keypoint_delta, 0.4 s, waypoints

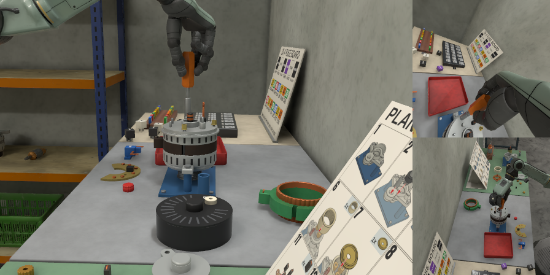R -39 67 905, 1 100 0, 70 0 71, 18, tips 20 37 148, 31 77 150, 7 72 149, -13 50 69. Base. Camera 323, 0 25 97, 100 -2 0

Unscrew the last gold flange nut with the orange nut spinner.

R502500499519500485476500516t500499500i500501500m500501500r500500501 B500500500
